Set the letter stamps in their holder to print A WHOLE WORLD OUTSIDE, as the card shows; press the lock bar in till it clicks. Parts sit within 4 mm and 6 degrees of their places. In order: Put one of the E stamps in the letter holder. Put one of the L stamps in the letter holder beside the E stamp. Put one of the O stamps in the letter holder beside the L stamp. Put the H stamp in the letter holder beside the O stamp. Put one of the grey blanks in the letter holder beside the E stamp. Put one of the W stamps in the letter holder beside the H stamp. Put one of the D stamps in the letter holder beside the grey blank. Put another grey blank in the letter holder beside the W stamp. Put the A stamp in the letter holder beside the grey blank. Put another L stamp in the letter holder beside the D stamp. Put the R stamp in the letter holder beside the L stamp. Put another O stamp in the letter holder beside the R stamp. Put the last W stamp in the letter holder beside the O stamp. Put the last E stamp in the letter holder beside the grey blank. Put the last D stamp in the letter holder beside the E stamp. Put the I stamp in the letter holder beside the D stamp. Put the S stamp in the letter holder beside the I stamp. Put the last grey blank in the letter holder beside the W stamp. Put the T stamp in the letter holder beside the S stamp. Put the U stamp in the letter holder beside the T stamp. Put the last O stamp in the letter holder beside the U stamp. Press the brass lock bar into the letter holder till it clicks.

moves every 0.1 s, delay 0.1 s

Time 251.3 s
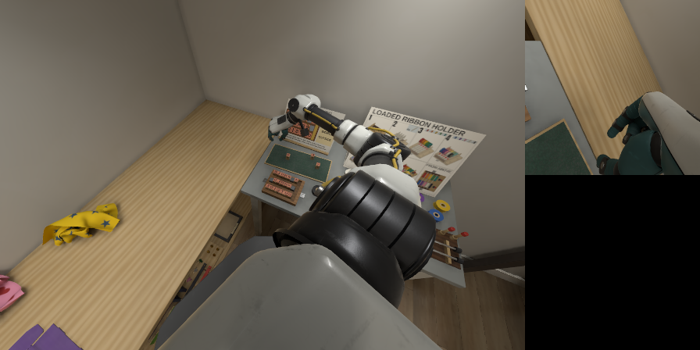C556 R519646401499598521400500493013t515527624i515566626m506544574r490541566l479539559e575586322 E456555

R552494494494485500500
R540500493495490499500
R522503494
R509501495
R502499497499500499500
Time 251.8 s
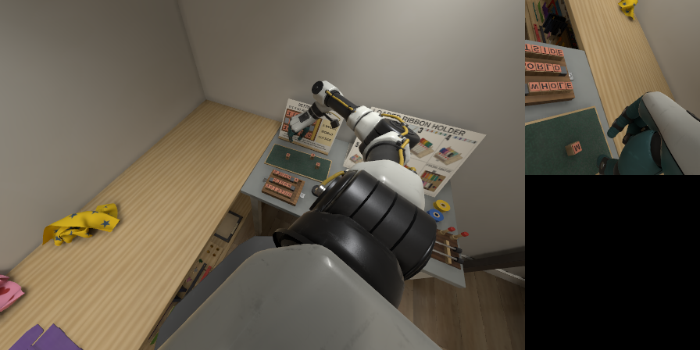C556 R538645399495599514404499474013t515527624i515566626m506544574r490541566l479539559e576578325 E456555

hold
hold
hold
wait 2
R500498497
hold
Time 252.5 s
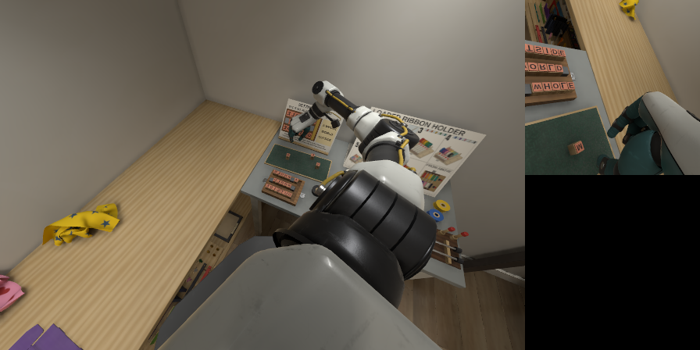C556 R539645399496599513404499474013t515527624i515566626m506544574r490541566l479539559e575579325 E456555

hold
R500498498
hold
B500500499
B498499492
B496498480
B493497468
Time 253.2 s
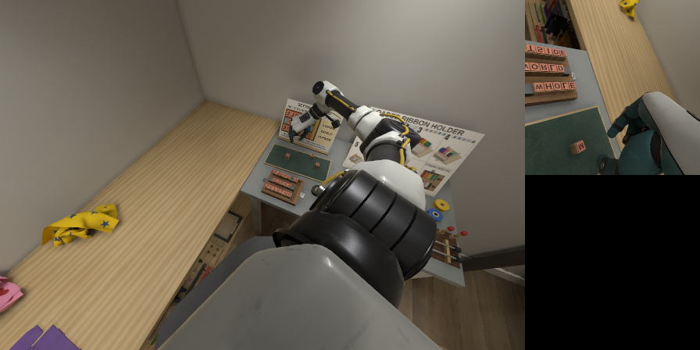C556 R539645398496599513404500474013t515527624i515566626m506544574r490541566l479539559e577578325 E456555

B490495456
B487494446
B486493438
B484493432
B483493426
